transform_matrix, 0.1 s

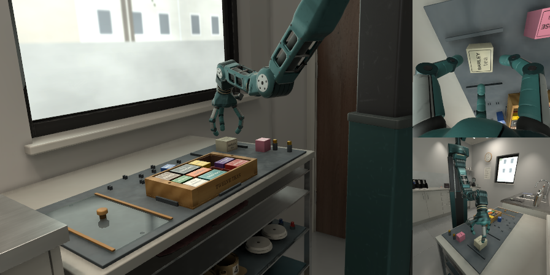R 644 6 89, 0 1 -100, -97 24 0, 78, tips 0 -47 152, 41 24 152, -41 24 152. Base. Camera -572 655 381, 88 -41 -22, -43 -90 -6
matrix: -0.245 -0.970 0.000 0.644 -0.970 0.245 0.008 0.006 -0.007 0.002 -1.000 0.089; gripper: 0.078; thumb: 0.000 -0.047 0.152; index: 0.041 0.024 0.152; middle: -0.041 0.024 0.152
base: 0.000 0.000 0.000

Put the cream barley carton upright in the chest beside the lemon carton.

matrix: -0.250 -0.968 0.007 0.649 -0.968 0.250 -0.001 0.002 -0.001 -0.007 -1.000 0.089; index: 0.041 0.023 0.152; middle: -0.042 0.024 0.152
